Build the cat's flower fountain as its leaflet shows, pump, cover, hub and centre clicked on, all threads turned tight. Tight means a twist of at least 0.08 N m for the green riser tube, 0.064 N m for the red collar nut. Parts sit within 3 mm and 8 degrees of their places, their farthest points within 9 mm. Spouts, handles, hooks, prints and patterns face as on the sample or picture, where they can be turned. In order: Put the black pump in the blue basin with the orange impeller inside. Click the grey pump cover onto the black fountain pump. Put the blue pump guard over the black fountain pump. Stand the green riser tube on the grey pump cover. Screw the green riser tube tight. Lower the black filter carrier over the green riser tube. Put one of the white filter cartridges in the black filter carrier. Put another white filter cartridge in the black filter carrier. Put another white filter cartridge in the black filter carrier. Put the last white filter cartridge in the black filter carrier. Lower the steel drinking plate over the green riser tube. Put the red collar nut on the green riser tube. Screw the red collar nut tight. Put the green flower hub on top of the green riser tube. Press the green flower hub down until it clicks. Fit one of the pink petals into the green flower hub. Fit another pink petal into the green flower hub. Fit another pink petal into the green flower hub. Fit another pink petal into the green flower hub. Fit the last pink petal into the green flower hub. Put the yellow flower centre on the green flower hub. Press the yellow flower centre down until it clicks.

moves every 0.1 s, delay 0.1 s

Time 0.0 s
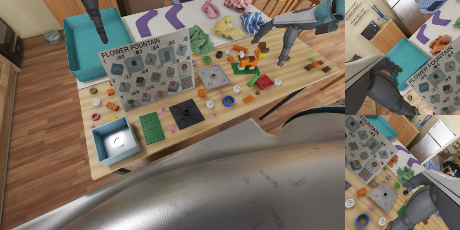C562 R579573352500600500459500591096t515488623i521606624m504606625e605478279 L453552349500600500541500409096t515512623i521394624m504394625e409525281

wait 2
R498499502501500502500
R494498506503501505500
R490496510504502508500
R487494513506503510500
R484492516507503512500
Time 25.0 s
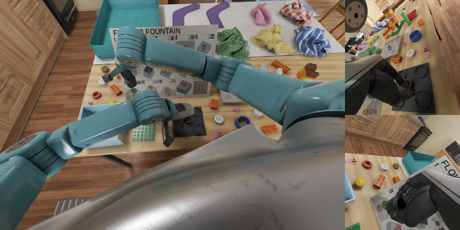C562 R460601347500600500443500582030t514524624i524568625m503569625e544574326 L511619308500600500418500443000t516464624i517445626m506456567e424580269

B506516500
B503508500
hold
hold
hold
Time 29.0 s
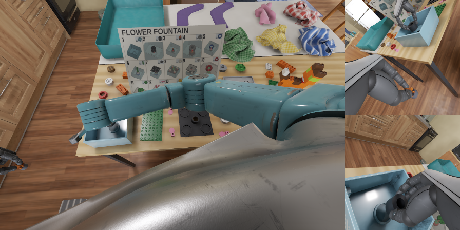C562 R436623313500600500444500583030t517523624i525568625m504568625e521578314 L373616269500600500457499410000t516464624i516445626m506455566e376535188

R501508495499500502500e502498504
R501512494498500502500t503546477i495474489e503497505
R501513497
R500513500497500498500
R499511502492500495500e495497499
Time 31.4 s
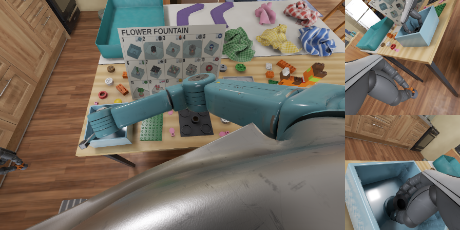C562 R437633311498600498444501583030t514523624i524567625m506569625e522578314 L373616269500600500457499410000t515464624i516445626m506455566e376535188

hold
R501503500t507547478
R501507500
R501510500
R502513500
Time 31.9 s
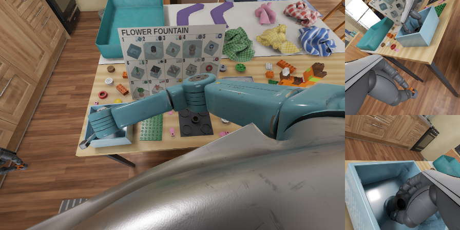C562 R436633312497600498444500583030t514523624i524567625m506569625e522578314 L373616270500600500457500410000t515464624i516445626m506455566e376535188

R502513500i497478492m499477490
R502513500
hold
hold
R503515500
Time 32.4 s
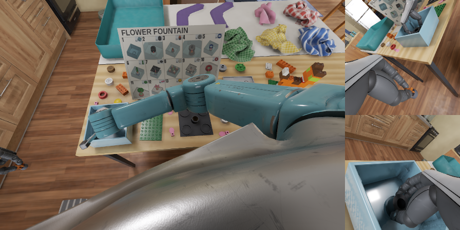C562 R436633312497600498444500583030t514523624i526567625m506569625e522579314 L373616270500600500457499410000t515464624i516445626m506455566e376535188

R504517499
hold
hold
R502508500
R501502501
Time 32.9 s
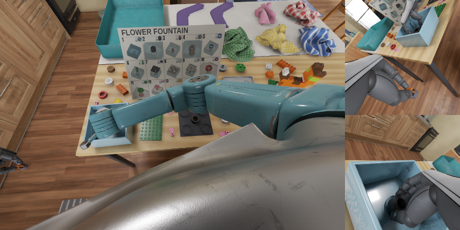C562 R436633312497600498444500583030t514523624i526567625m506569625e522579314 L373616270500600500457499410000t515464624i516445626m506455566e376535188

R501501501
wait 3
R501501500t504537487i496483495m499482493
Rt501513497i498494498m500494498
Rt500499500i500501500m500501500
Rt500499500 L502500501
Rt500499500i500501500m500501500 L512498508
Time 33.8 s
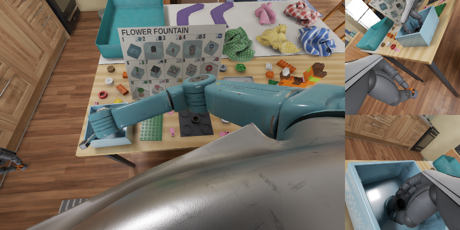C562 R437633311498600498444501583034t514521624i526569625m506571625e522579314 L373616269500600500457499410000t515464624i516445626m506455566e376535188

R500498500t500498500i500502500m500502500 L524495516
R500487500t500494500i500505500m500505500e499493505 L536492524
R501475501t501490500i499512500m500511500e499488509 L544490529
R506468503t501494500i498510500m500508500e504487512 L548489532
R514467505t501498500i498505500m500503500e510489515 L549490532
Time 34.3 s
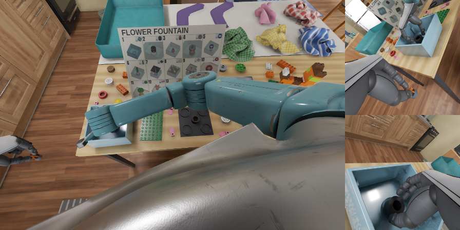C562 R437626312498600498444501583050t515513624i526578625m507579626e523575317 L389613280499600499456499410000t515464624i516445626m506455566e374541194

R524470508t500501500e519491518 L548489532501500499500t499496499i501505498
R533476512e528493519 L548490532
R541485514t500501500e538496519 L548491532
R547493516i500499500e545498517 L548494532e502521545
R550500517e550499514 L545501530
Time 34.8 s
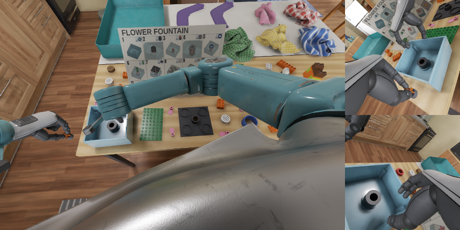C562 R453614317498600498444500583051t515513624i524580625m507580626e539572327 L415608297500600500456500410000t514464624i516446625m506455566e374552214

R549505517e551498510 L541509528
R541507514 L539516525
R531507511 L535521522
R517504506 L523526515t501495499
R506502502 L511529507t501493498i501506498m500500499
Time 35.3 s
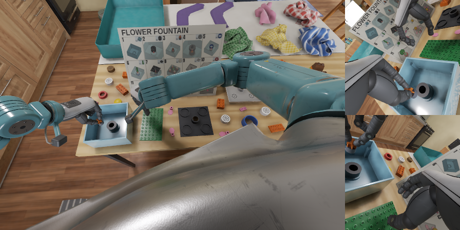C562 R475616325498600498444501583051t515514624i524579625m507580626e560571329 L435614311500600500456500410000t514464624i516446625m506455566e380564232

L503519502t501495499i501505499
L501507500t501496499i501504499
hold
Lm500501501
hold
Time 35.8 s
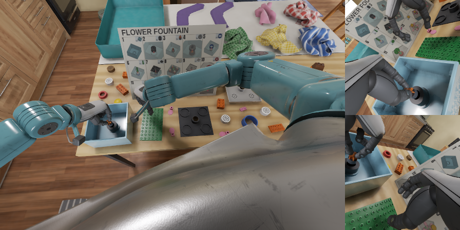C562 R475616325498600498444501583051t515514624i524579625m507580626e560571329 L437621312500600500456500410000t515464624i517445626m506456566e382567233

L500502500
L501504500
L501506500
L501506500
L500506500
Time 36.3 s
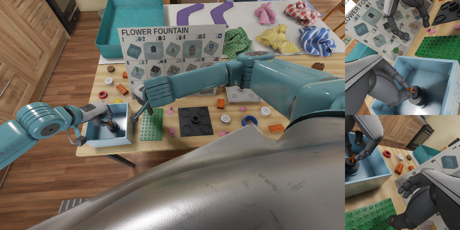C562 R475616325498600498444501583051t515514624i524579625m507580626e560571329 L437623312500600500456500410000t515464624i517445626m506456566e382568233

L500506499
L500506499
L500506500
L500506500
L500506500
